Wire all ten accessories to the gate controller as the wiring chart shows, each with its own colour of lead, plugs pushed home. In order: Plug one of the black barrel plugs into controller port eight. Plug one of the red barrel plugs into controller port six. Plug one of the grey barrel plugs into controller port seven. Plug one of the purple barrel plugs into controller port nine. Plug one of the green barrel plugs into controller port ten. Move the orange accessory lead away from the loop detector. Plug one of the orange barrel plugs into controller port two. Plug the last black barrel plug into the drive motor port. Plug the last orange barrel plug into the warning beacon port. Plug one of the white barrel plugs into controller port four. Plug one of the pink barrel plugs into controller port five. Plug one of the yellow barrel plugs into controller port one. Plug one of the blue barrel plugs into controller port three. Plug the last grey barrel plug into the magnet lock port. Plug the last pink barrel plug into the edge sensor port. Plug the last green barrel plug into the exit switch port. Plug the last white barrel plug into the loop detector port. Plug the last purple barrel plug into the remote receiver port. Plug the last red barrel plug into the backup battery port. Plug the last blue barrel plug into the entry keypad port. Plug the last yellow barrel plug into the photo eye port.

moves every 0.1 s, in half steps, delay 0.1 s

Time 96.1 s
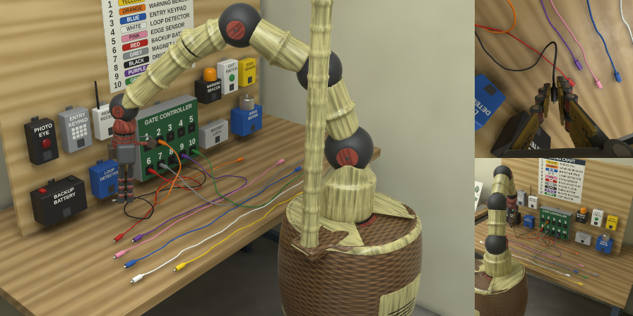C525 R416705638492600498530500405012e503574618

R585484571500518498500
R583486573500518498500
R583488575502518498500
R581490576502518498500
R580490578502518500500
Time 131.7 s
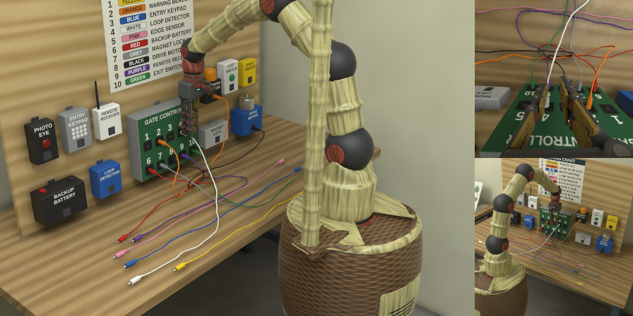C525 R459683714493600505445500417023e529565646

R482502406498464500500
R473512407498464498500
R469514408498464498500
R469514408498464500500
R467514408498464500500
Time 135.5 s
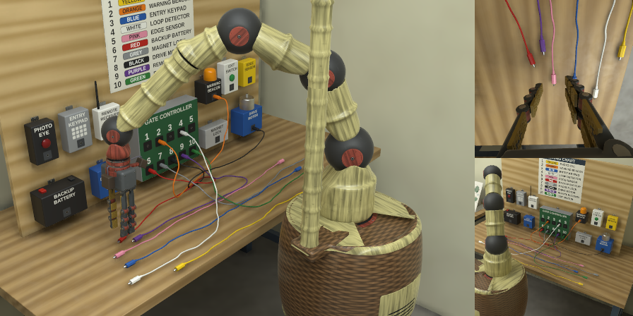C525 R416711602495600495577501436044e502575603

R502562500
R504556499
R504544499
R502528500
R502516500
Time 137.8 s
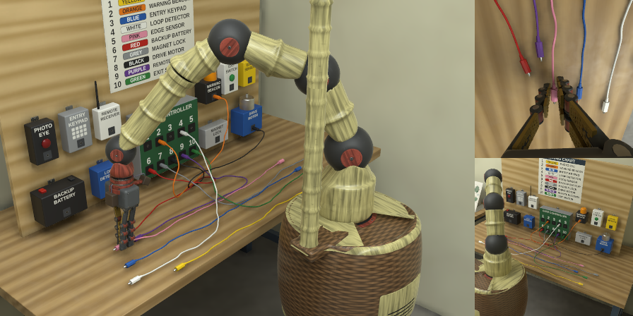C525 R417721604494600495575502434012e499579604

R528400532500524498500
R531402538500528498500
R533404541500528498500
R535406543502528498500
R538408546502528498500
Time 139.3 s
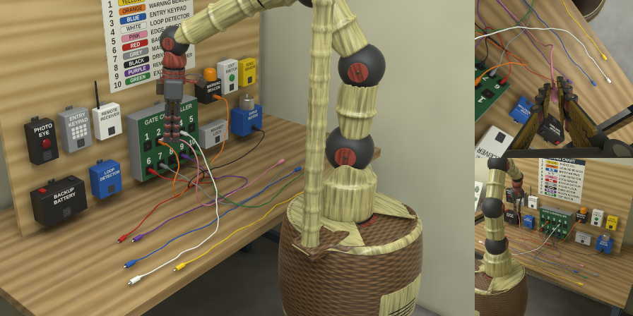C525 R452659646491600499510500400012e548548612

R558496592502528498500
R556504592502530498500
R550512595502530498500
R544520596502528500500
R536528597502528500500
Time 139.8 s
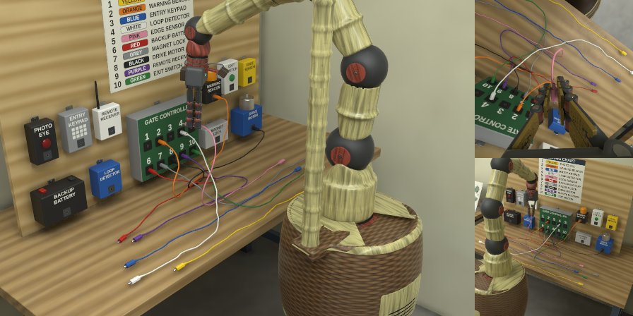C525 R467658671492600501483500402012e552548616

R528534599502528500500
R520540598502528498500
R514544597502528500500
R506546596504528499500
R501548595504530499500
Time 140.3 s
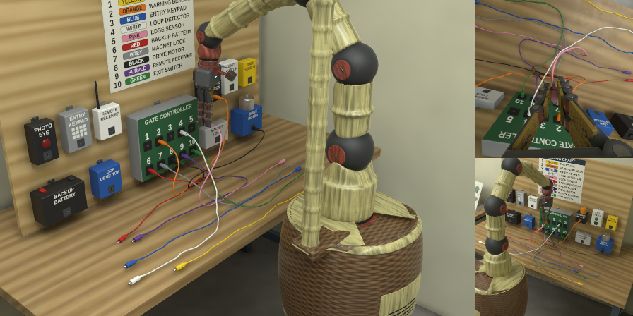C525 R474669697493600502458499409012e545552629

R495550594502528500500
R489554591502524502500
R484552586502518502500
R480546574502512502500
R477536558
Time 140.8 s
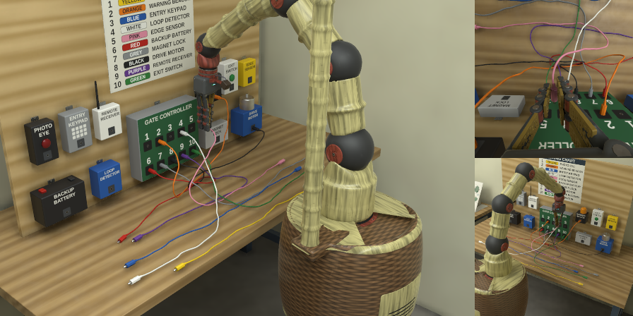C525 R472683722494600504438500422012e535563648

R479528542502502502500
R484516525
R493506509
hold
hold
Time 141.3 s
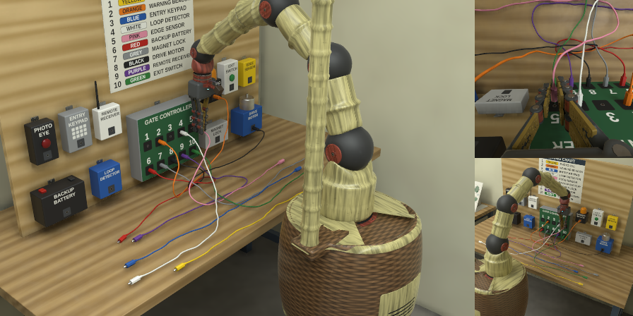C525 R467690732494600505436500423012e529571656

hold
hold
hold
R502498500
R502498500
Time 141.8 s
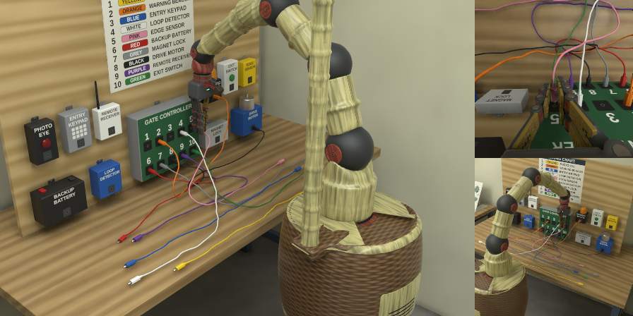C525 R467690732494600505436500423012e529571656

hold
hold
hold
hold
R498498502
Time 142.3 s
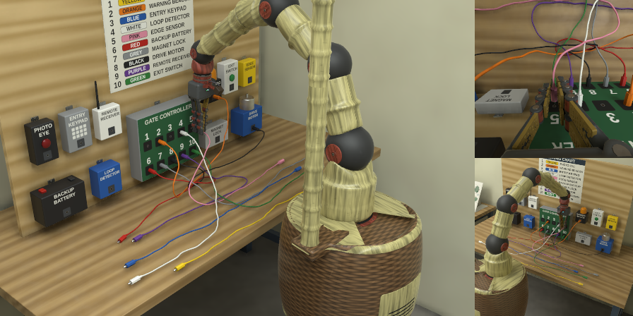C525 R466690732494600505436500423012e529571656

R495498507
R495498507
R495496507
R497494505
R495494507
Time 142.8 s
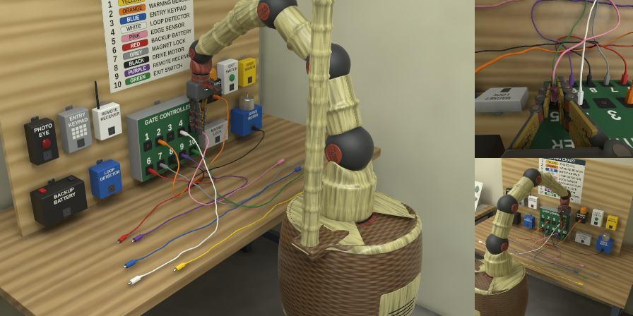C525 R465690734494600505436500423012e528572658

R493494509
R491492510
R490492512502502502500
R488492512
R486492514
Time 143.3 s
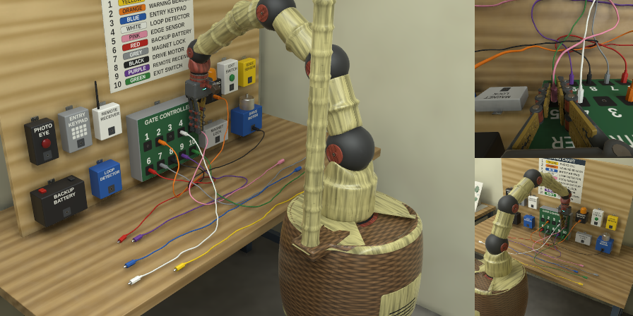C525 R464690734495600504436500424012e527574659

R488492512
hold
R491494510
R495494507
R497496505
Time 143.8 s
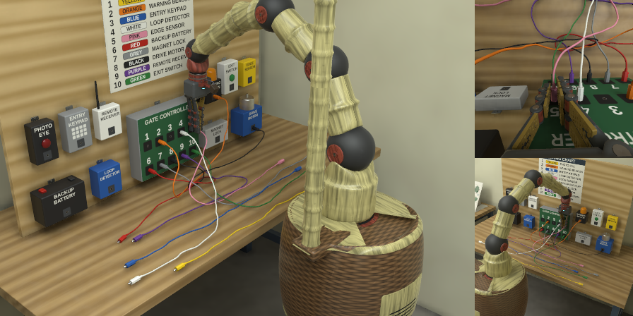C525 R463690735495600504435500424012e526575660

R500496502
R504496499
hold
hold
R504496499
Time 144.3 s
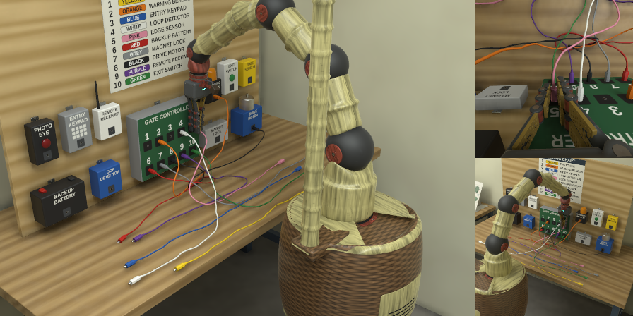C525 R463690735494600505435500424012e527573659

R506496497
hold
hold
R506496497500500500511
hold
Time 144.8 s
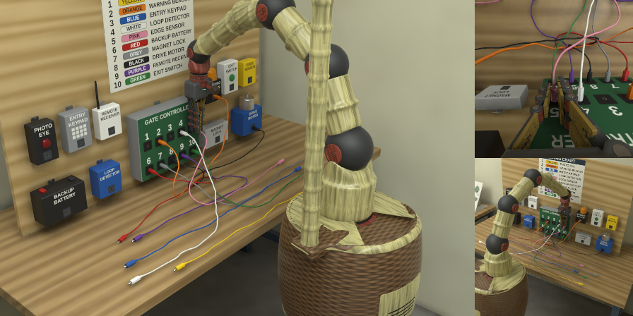C525 R463690735494600506435500424012e527573658

hold
hold
R504496499
hold
R511490494500502500500
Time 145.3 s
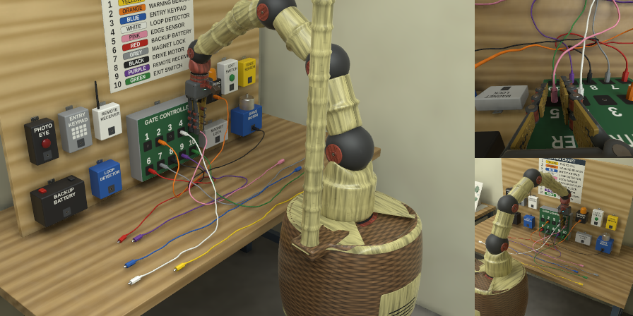C525 R464690735494600506435500424023e527573658

R528476483500504500500
R552466471500512500500
R575468463500524500500
R589478463500532500500
R590486469500536500500
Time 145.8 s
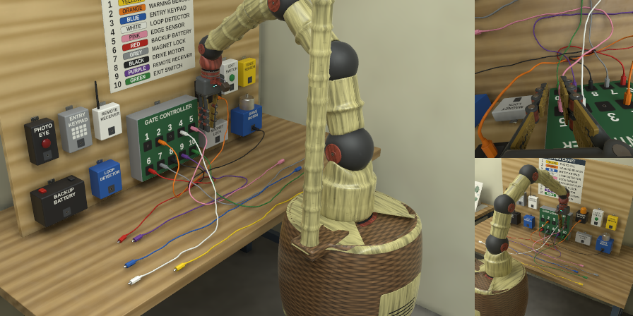C525 R476685728494600507426500433023e535565651

R589496473498536498500
R592502479498536498500
R593506485500536498500
R593508487500538498500
R594510491500538500500
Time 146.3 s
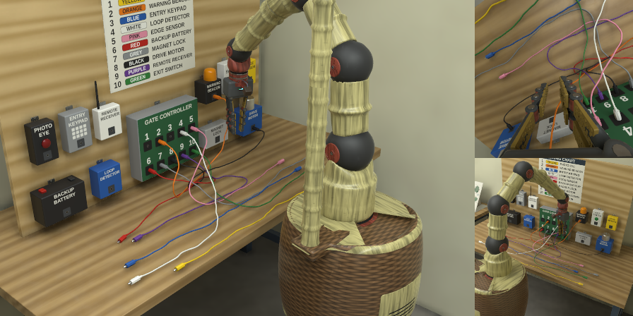C525 R501685722497600508408500462023e548558642

R594514495498536500500
R593516501498536498500
R592516505500536498500
R591516509500536498500
R591516511500536498500
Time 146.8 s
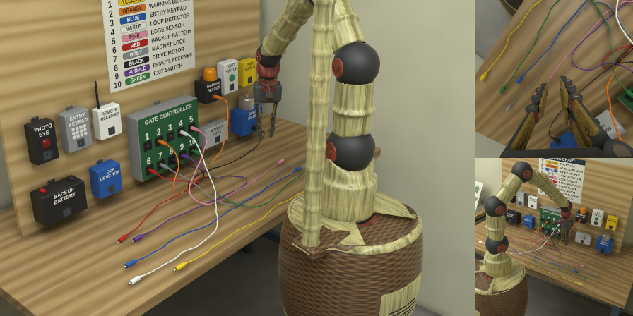C525 R526690721498600508400499496023e557555640

R590518516500536498521
R588518516502536498500
R588518516502536498500
R588518518500536498500
R588518518500536498500
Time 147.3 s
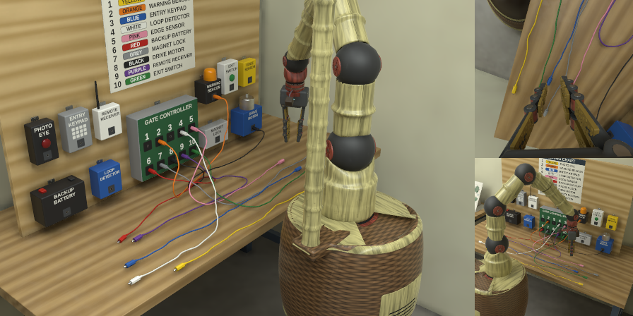C525 R550695726501600508405499530030e564556643

R590518518500536498500
R589518514502536498500
R591520511502536498500
R587524510500532498500
R578528507500522500500
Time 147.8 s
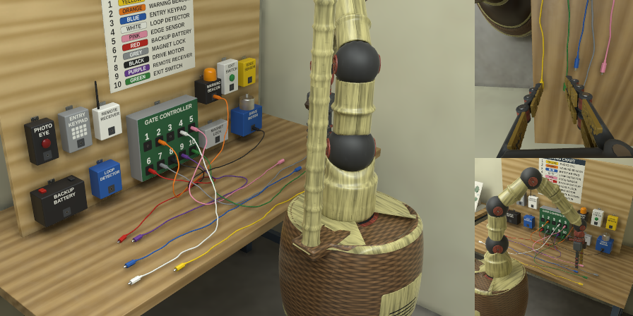C525 R575702729503600506420499560044e572559649

R560530504502512498500
R536530500502506498500
R516522499
R506510499
hold
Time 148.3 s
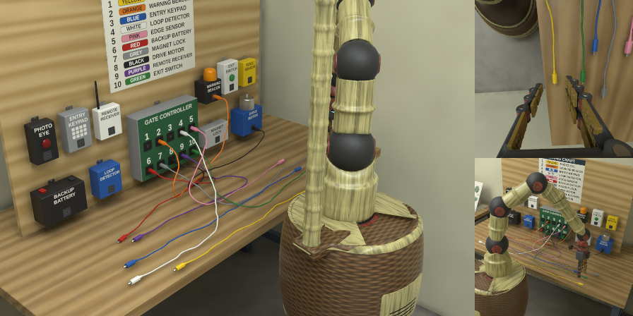C525 R587710731504600506426499567044e578564655

hold
hold
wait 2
R497494496
hold
hold
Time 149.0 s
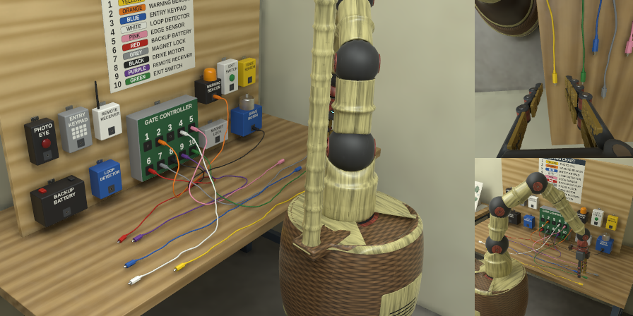C525 R587709730504600506426499567044e578564655

hold
R498518498500500500479
R498542498500498500500
R496560499
R497564496502498500500
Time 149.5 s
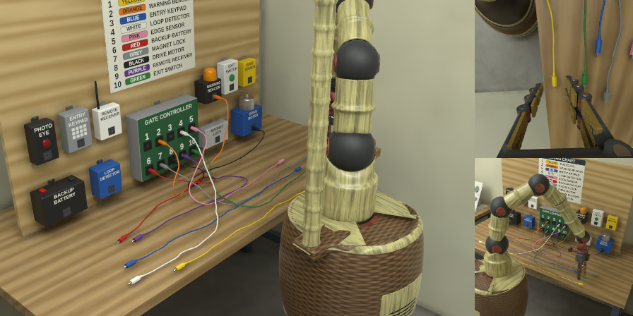C525 R586716731504600506425499567041e578566658

R497556496502498500500
R499542496
R500528498
R500518498
R499508496
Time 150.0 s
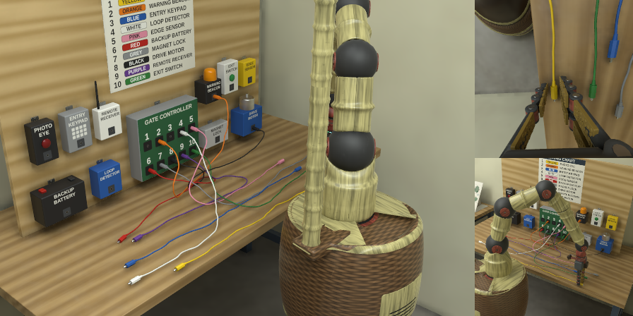C525 R586729731504600506425499566023e578574666

hold
hold
R499498496
R499496496500500500477
hold
hold
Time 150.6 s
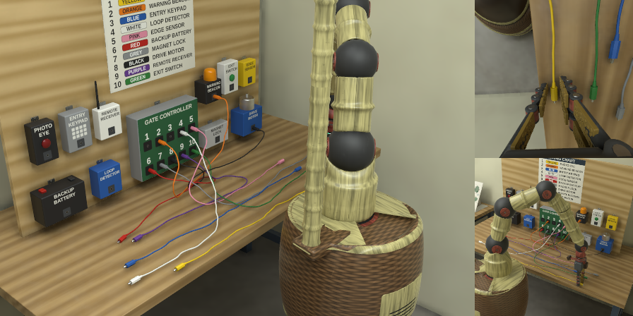C525 R586729730504600506425499566023e578574667

hold
hold
hold
hold
hold
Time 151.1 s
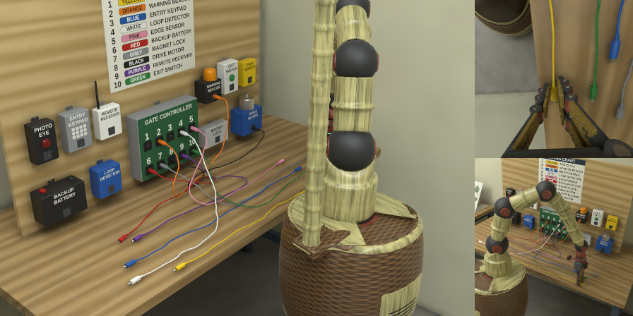C525 R586729730504600506425499566013e578574667

R498492498
R491470495500498500500
R480446491500494500500
R455436485500486500500
R431438477500480500500
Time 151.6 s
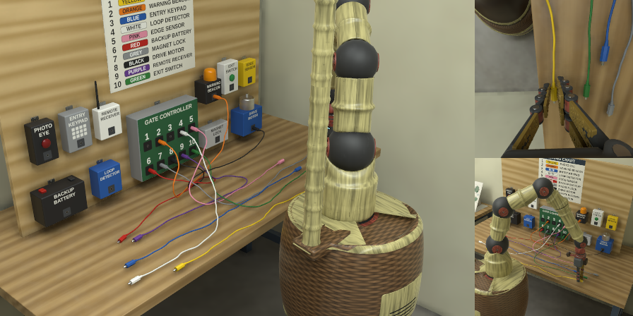C525 R583722730504600507423499563012e577571663

R415450474500474500500
R406462469498470500500
R403470467498468500500
R404472469498468502500
R403476467498468502500
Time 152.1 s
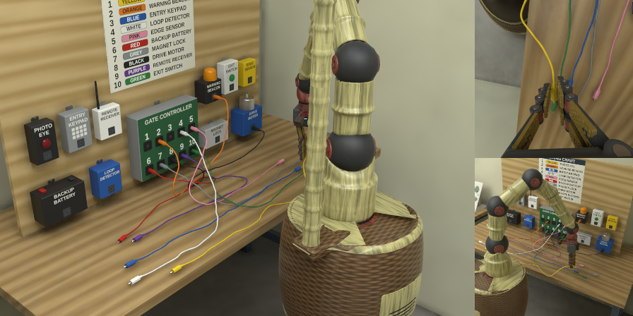C525 R558711722504600508409500541012e567562651

R401476468500468502500
R400476470500466502500
R402476470498466502500
R401478468498468502500
R401478468498468502500
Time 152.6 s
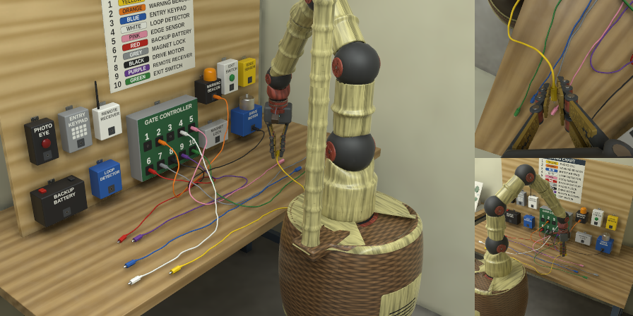C525 R531705715502600509401501511012e557559644

R402476470498468502500
R402476470499468504500
R402478470499468504500
R402478470498468502500
R404478469498466502500
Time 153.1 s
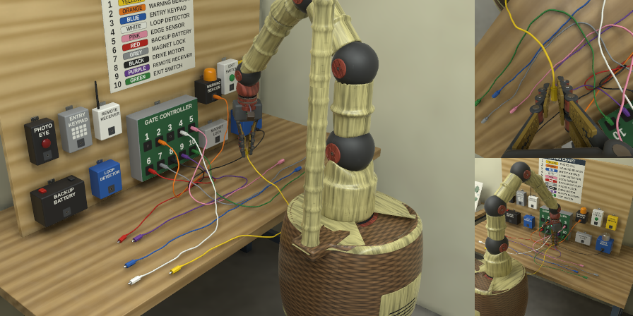C525 R504700706499600508402500481012e549558639

R402476470498466502500
R402476470498468502500
R402476472500468502500
R404478471500468502500
R402478472498468502500
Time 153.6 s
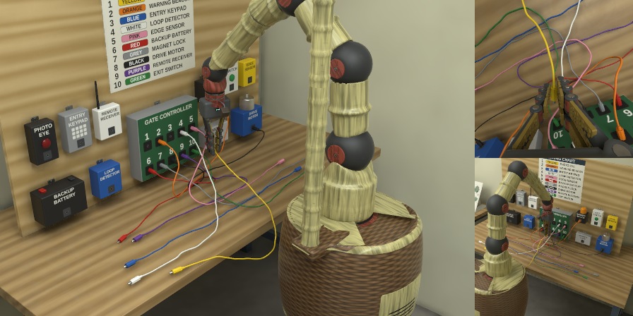C525 R477694699497600508412501452012e539559636

R402478472498468502500
R402478472498468502500
R402480474500470502500
R403482479500472502500
R411490488498480502500
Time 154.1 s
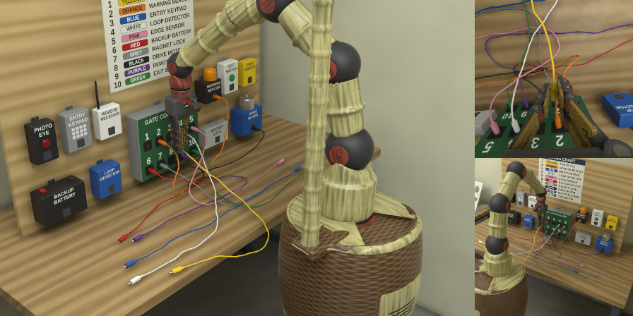C525 R449689691495600506430501429012e527563636

R423498499498488502500
R443504509
R462506512
R483502509
R498498502
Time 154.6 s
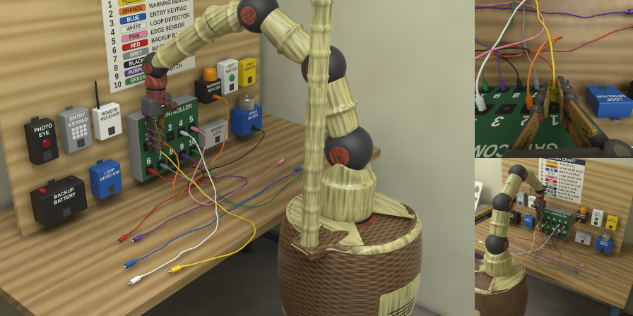C525 R432690693494600505435500424012e515570639

hold
hold
hold
hold
R504498501
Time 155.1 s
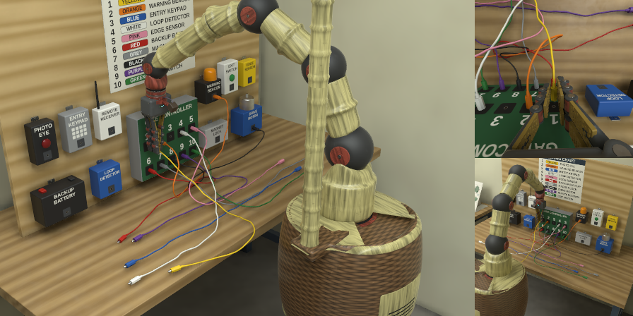C525 R432690693494600505435500424012e515570639

hold
hold
hold
R502496502
R499496504
R495496507
